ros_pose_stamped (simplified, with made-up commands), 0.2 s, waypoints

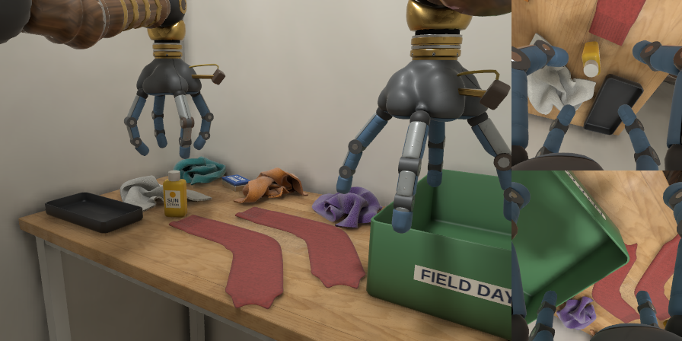R 509 -474 162, 0 0 -100, 0 100 0, 195, tips 0 -110 179, 109 0 179, 0 109 179, -109 0 179. L 593 54 167, 0 0 -100, -46 -89 0, 112, tips 0 71 179, 60 0 179, 0 -60 179, -60 0 179. Base. Camera -90 -572 339, 83 50 -25, 52 -86 0
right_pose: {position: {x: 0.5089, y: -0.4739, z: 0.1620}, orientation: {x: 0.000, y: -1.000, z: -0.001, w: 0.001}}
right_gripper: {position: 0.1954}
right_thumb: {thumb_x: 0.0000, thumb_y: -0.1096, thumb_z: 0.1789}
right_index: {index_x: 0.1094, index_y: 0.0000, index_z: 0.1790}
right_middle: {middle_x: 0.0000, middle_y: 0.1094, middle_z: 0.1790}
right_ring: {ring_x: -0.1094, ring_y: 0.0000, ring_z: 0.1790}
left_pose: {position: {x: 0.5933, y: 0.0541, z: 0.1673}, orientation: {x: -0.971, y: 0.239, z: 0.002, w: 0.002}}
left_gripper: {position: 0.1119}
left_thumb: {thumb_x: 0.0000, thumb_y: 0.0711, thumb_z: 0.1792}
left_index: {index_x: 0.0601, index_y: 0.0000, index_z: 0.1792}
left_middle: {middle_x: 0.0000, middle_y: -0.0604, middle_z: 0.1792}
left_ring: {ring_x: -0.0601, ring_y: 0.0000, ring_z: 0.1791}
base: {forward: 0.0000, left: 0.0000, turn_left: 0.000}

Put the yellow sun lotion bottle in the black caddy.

right_pose: {position: {x: 0.5091, y: -0.4741, z: 0.1623}, orientation: {x: 0.000, y: -1.000, z: -0.001, w: 0.000}}
left_pose: {position: {x: 0.5957, y: 0.0555, z: 0.1603}, orientation: {x: -0.946, y: 0.324, z: 0.000, w: 0.001}}
left_gripper: {position: 0.0830}
left_thumb: {thumb_x: 0.0000, thumb_y: 0.0505, thumb_z: 0.1793}
left_index: {index_x: 0.0504, index_y: 0.0000, index_z: 0.1792}
left_middle: {middle_x: 0.0000, middle_y: -0.0507, middle_z: 0.1792}
left_ring: {ring_x: -0.0505, ring_y: 0.0000, ring_z: 0.1792}
